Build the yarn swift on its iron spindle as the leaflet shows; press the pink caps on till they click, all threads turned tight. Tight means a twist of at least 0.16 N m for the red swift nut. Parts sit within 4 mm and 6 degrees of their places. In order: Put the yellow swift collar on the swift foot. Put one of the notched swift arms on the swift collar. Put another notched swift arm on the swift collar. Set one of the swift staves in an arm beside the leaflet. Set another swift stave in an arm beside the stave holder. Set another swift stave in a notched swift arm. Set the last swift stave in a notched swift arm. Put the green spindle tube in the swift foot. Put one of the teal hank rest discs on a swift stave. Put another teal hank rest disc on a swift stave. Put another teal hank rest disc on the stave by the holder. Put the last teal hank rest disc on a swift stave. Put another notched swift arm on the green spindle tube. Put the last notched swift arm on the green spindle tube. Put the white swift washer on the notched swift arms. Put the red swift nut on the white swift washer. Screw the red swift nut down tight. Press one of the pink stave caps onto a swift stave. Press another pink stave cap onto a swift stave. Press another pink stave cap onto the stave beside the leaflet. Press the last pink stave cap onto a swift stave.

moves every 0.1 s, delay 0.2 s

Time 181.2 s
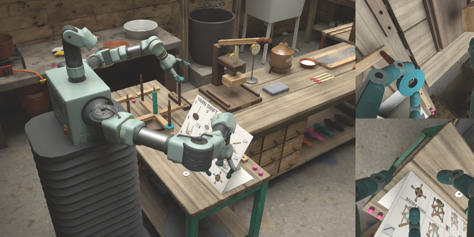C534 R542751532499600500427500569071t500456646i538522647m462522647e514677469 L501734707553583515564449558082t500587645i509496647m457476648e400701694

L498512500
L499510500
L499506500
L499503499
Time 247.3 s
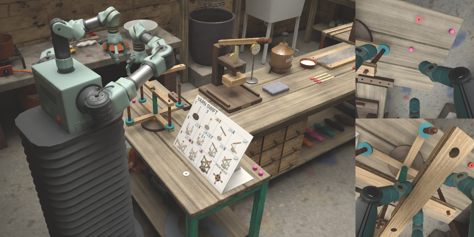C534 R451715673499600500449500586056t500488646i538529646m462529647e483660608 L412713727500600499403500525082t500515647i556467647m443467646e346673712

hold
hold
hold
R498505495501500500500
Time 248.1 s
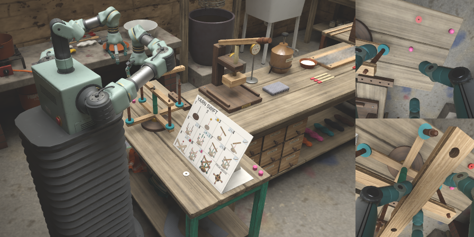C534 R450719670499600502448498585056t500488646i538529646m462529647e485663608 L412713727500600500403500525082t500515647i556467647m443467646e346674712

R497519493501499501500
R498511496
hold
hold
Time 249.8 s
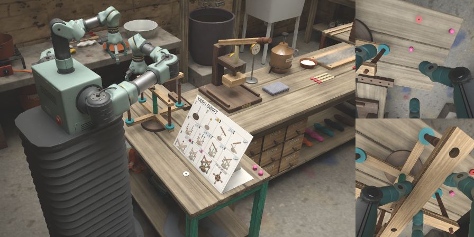C534 R449727668498600503447496585056t500488646i538529646m462529647e488669606 L412713727500600500403500525082t500515647i556467647m443467646e346674712

R500503497504500500500
R500504497503501500500
R500505498
R500505498
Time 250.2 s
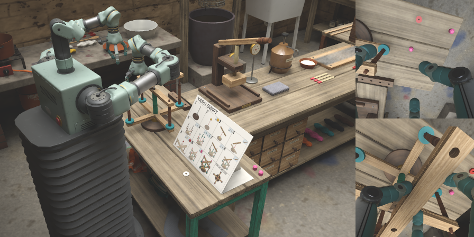C534 R449728668498600506447494584056t500488646i538529646m462529647e490671605 L412713727500600500403500525082t500515647i556467647m443467646e346674712

R500505498
R500505498
R500505498
R500505498
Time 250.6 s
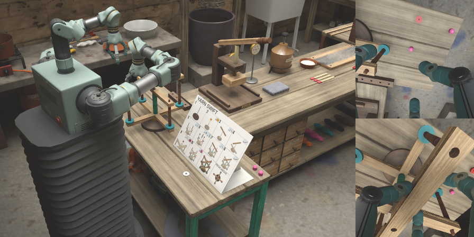C534 R449730667498600507447493585056t500488646i538529646m462529647e490673605 L412713727500600500403500525082t500515647i556467647m443467646e346674712

R500505499
R499504499
hold
hold
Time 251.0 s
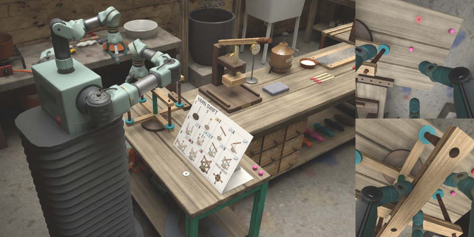C534 R450733667498600507447493585056t500488646i538529646m462529647e490675605 L412713727500600500403500525082t500515647i556467647m443467646e346674712

hold
R500500498501500500500
R500501497
R501504497501499500500
R500505497 L500498498
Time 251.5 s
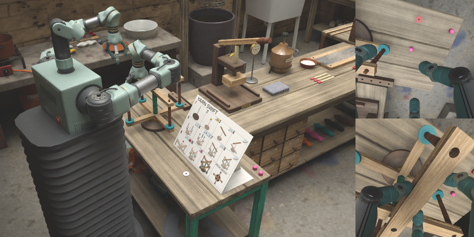C534 R449734668498600507447493585056t500488646i538529646m462529647e490675605 L412713727500600500403500525082t500515647i556467647m443467646e346674712

R500504498
hold
hold
R500500498500500501500
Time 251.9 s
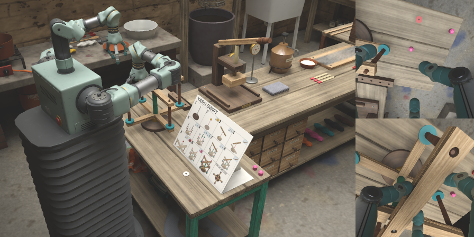C534 R450735667498600508447492584056t500488645i539529646m462529646e491676604 L412713727500600500403500525082t500515647i556467647m443467646e346674712

R500500498
hold
R501499499497500504500
R502500499494500507500
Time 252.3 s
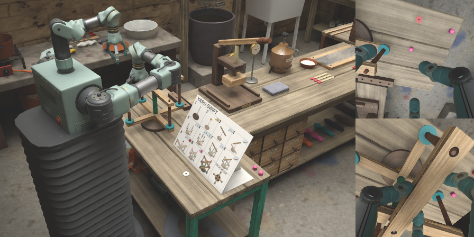C534 R450735667497600508447492584056t500488645i539529646m461529646e491677604 L412713727500600500403500525082t500515647i556467647m443467646e346674712

hold
R501501499497500504500
R500501499
R500501499
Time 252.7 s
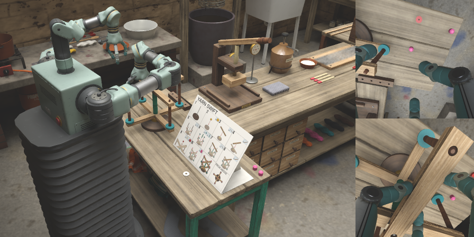C534 R450736667492600503447493585057t500489645i539530647m461529646e491677605 L412713727500600500403500525082t500515647i556467647m443467646e346674712

R499501499
R498501499
R497501499501500500500
R498502499
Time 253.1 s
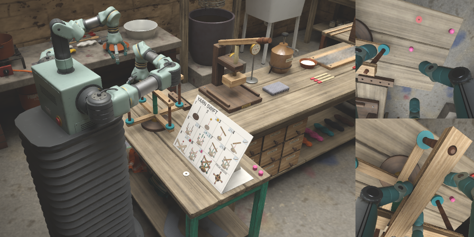C534 R450736667491600502447493585057t500489645i539530647m461529646e490678605 L412713727500600500403500525082t500515647i556467647m443467646e346674712

R499504498503500500500
R501505497504500499500
R501502497504500499500
hold
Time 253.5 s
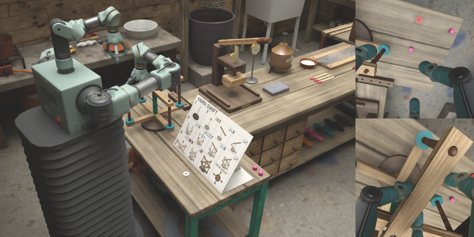C534 R449737667491600504447492585057t500489645i539530646m461529647e491679604 L412713727500600500403500525082t500515647i556467647m443467646e346674712

hold
hold
R500497498
R500496498
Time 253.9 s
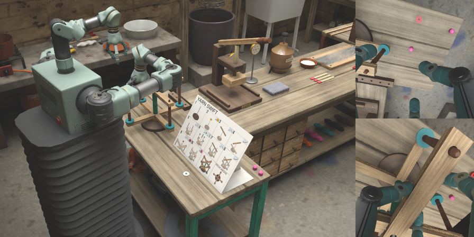C534 R450738667492599507447490584057t500489645i539530646m461529647e492680604 L412713727500600500403500525082t500515647i556467647m443467646e346674712

hold
hold
hold
R500497499498499501500
R499497500495499501500
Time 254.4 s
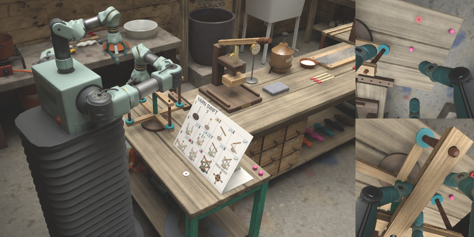C534 R450737667492599507447490584057t500489645i539530646m461529647e492679603 L412713727500600500403500525082t500515647i556467647m443467646e346674712

R499498500
hold
R499500499
R500500498
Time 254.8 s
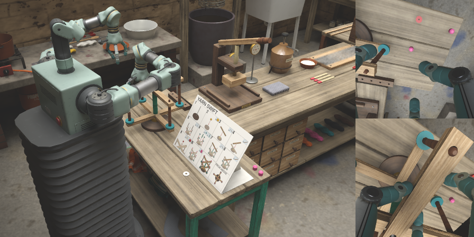C534 R449737667491600502447494584057t500488645i539530646m461529647e490679605 L412713727500600500403500525082t500515647i556467647m443467646e346674712

R501500498
R503500498500500500500
R503499498
R502499498499500500500
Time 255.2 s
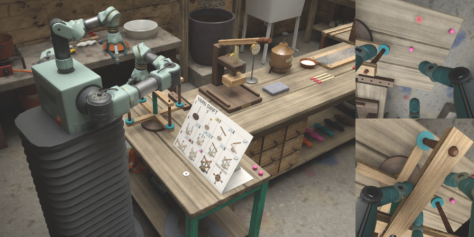C534 R450738667491600502447494584057t500488645i539530646m461529647e490679605 L412713727500600500403500525082t500515647i556467647m443467646e346674712

R500498499497500501500
R499498500496500501500
hold
hold
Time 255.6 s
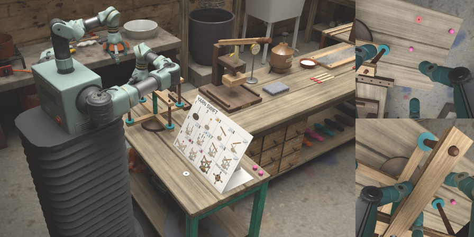C534 R450738667490599499447496585057t500488645i539530646m461529647e489678606 L412713727500600500403500525082t500515647i556467647m443467646e346674712

hold
R499499498
R500501498499501499500
R500502498
R499503498
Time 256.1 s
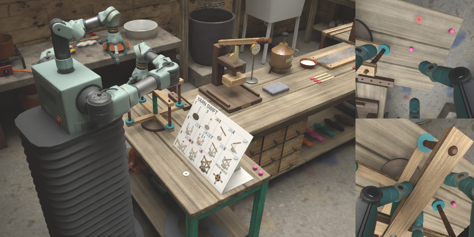C534 R450738668490599497447497585057t500488645i539530646m461529647e489678606 L412713727500600500403500525082t500515647i556467647m443467646e346674712

hold
hold
hold
hold
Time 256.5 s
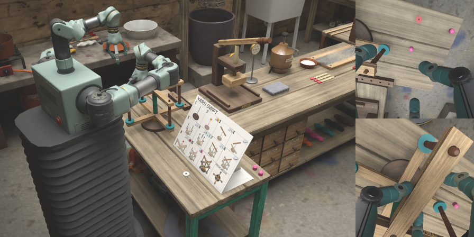C534 R450739667490599496448498585057t500488645i539530646m461529647e488679607 L412713727500600500403500525082t500515647i556467647m443467646e346674712

Rt500493503i516509499m484509499
Rt500489504i519511498m481511498
Rt500486504i519511497m481511497
Rt500497501i511504499m489504499
Rt500505498i502497501m498497501
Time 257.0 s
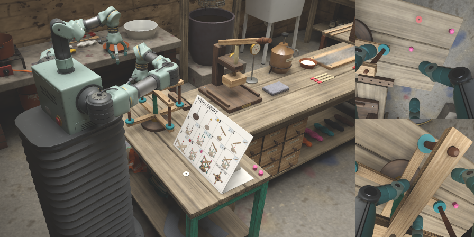C534 R450739667490599496448498585089t500478649i556539645m444539645e488679607 L412713727500600500403500525082t500515647i556467647m443467646e346674712

Rt500507498i498494502m502494502
R500499498t500505498i496494501m504494501
Ri498496501
hold
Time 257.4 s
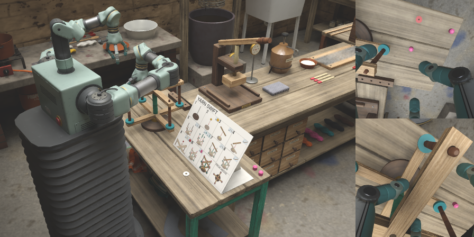C534 R450739667490599496448498585085t500483647i558535646m442535646e488679607 L412713727500600500403500525082t500515647i556467647m443467646e346674712

hold
R500488498
R500476498
R500466499
R500465499
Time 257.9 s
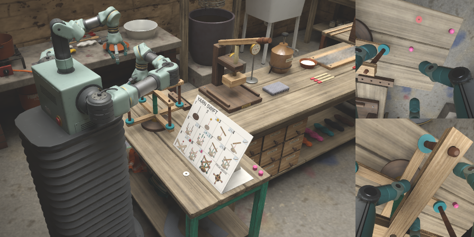C534 R450737667490599496448498585082t500484646i557533647m443533646e488677607 L412713727500600500403500525082t500515647i556467647m443467646e346674712

R500475498
hold
R500495498
hold
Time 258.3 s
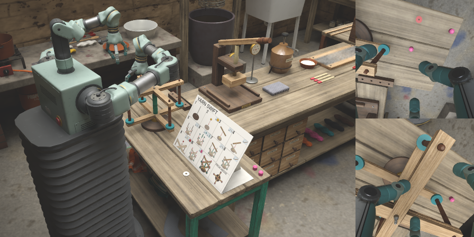C534 R450727667490599497447498585082t500484646i557533647m443533646e488671607 L412713727500600500403500525082t500515647i556467647m443467646e346674712

hold
R499499498
Rt500491504i502501501m498501501
Rt500472507i507504501m493503501
Rt500453505i511506500m489506501
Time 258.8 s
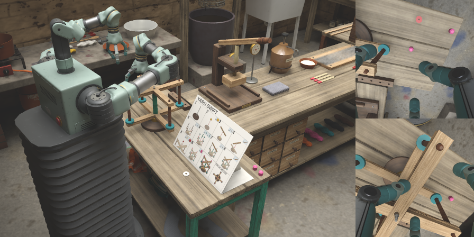C534 R450727667490599496448498585082t500484647i557533647m443533646e488670607 L412713727500600500403500525082t500515647i556467647m443467646e346674712

Rt500448497i511506499m489506500
Rt500464494
Rt500481494
Rt500492497
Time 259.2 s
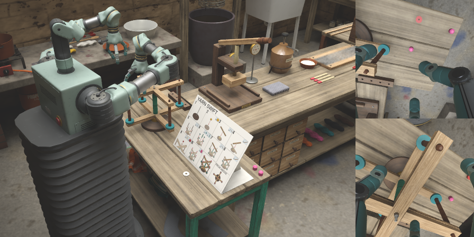C534 R450727667490599496447498585137t500430651i569540647m431540647e488670607 L412713727500600500403500525082t500515647i556467647m443467646e346674712

hold
R500498497t500504500i496498501m503498500
R503493491t500513500i489494500m510494500
R507487483
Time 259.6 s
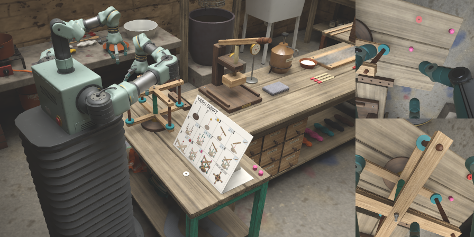C534 R450727667490599496447498585142t500418647i571541646m430541647e488670607 L412713727500600500403500525082t500515647i556467647m443467646e346674712

R514481472t500509499i491495499m509495499
R521479461500500499500t500506499i491494499m509495499
R529479449t500505500i490494500m509495500
R534481440500500498500t500505500i489494500m510494500
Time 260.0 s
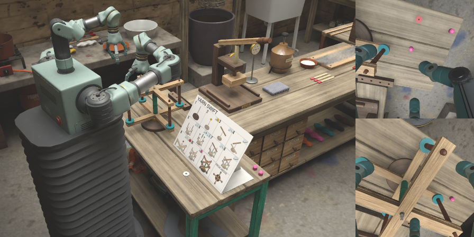C534 R453723661490599497447498585119t500433647i558534647m442534647e494667600 L412713727500600500403500525082t500515647i556467647m443467646e346674712

R538487435501500498500t500506500i489494500m510494500
R540492433501499498500t500508500i489494500m510494500
R540499433500499498500t500508500i489494497m510494499
R540505434500500498500t500509500i490494493m510494495
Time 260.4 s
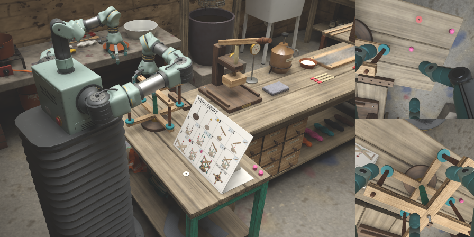C534 R465717641493600498447498585094t500440647i545526646m454527647e508664579 L412713727500600500403500525082t500515647i556467647m443467646e346674712

R540511435500500498500t500508500i489493489m510494491
R541517436500500498500t500508500i489493489m512493487
R540523437500500498500t500512494i496498494m509495491
R539529439500500498500t500512491i497498497m504498495
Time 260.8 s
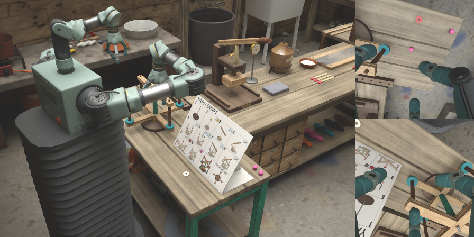C534 R480720618495600499447498585066t500451647i531518637m467519640e516666554 L412713727500600500403500525082t500515647i556467647m443467646e346674712

R537535441500500498500t500511489i498499499m502499499
R535541445500500498500t500510493i500500499m502499499
R532548449500500498500t500507499i493496496m509495496
R529553454t500497503i499500500m501500500
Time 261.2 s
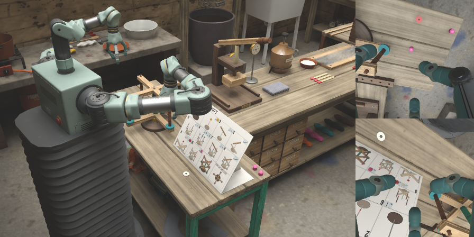C534 R493730597497600499447499585047t500466636i526515633m474515633e518673528 L412713726500600500403500525082t500515647i556467647m443467646e346674712

R525559460t500499498i500500501
R522563466500500499500t500502496
R517567472t500505496i495497497m505497497
R514568478t500510495i487492492m513492492
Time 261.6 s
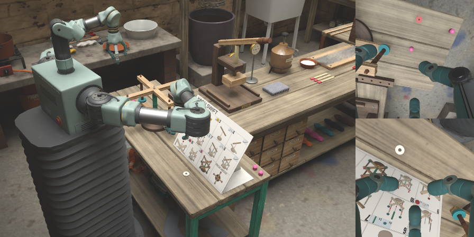C534 R504750582498600499447500585043t500468635i524514632m476514632e514683512 L412713726500600500403500525082t500515647i556467647m443467646e346674712

R509564485t500502499i499500500m500499500e496526497
R505557490501500499500t500498500i506504503m493503503e498522504
R501544495t500496502e499519506
R500532497
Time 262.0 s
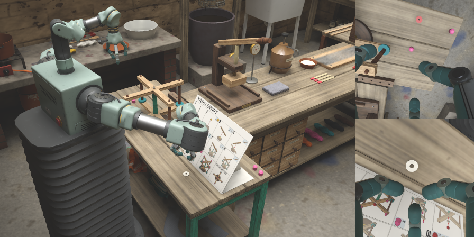C534 R509774574498600499447500585029t500474631i518511629m482510629e512693508 L412713726500600500403500525082t500515647i556467647m443467646e346674712

R499518499500500499500i502501501
hold
hold
hold
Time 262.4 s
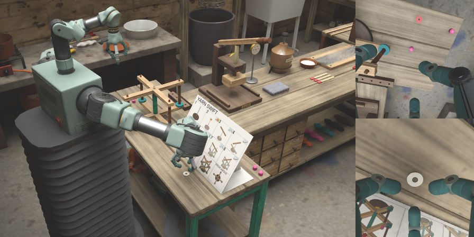C534 R509785574499600500447500585042t500471633i525515632m475514632e512697510 L412713726500600500403500525082t500515647i556467647m443467646e346674712

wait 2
R499499500
R499499501
hold
R499498500
hold
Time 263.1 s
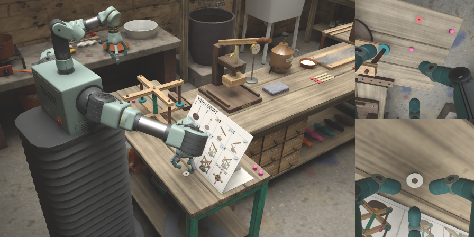C534 R509785574500600500447500585042t500471633i525515633m475514632e512697510 L412713726500600500403500525082t500515647i556467647m443467646e346674712

hold
R499504499
R500509499
R500515500501500500500
R500516500
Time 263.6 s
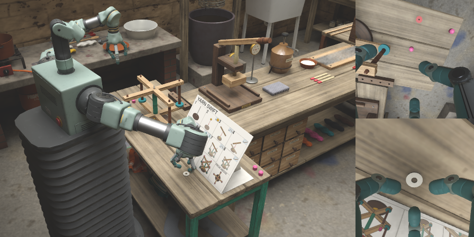C534 R509786574500600500447500585042t500471633i525515633m475514632e512698510 L412713726500600500403500525082t500515647i556467647m443467646e346674712

R500516500
R499515499
R499513499
R499510499
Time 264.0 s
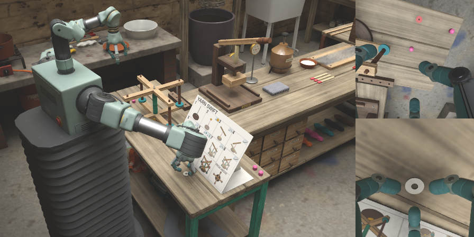C534 R509792574500600500447499585042t500471633i525515633m475514632e512701511 L412713726500600500403500525082t500515647i556467647m443467646e346674712

hold
hold
hold
hold
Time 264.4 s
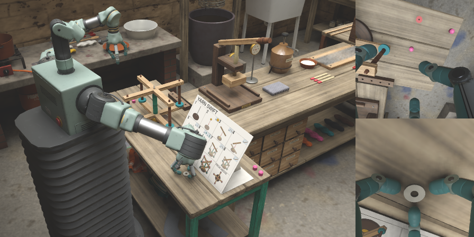C534 R509795574500600500447499585042t500471633i525515633m475514632e511703512 L412713726500600500403500525082t500515647i556467647m443467646e346674712

Rt500506500i496497500m504498501
hold
Rt500505500i496497500m504498500
Rt500503500i496498500m505498500
Rt500502500i496498500m505498500
Rt500503500i496498500m505498500
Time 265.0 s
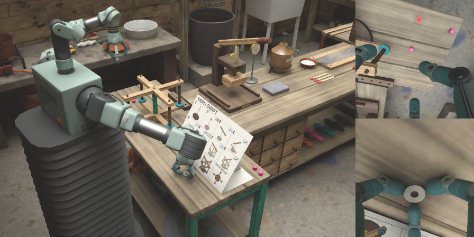C534 R509795574500600500447499585032t500477633i521512633m479512633e511703512 L412713726500600500403500525082t500515647i556467647m443467646e346674712

Rt500503500i496498500m505497500
Rt500504500i496498500m505497500
Rt500499499i499500499m501499499
R499500499t500506495i490494493m510494493
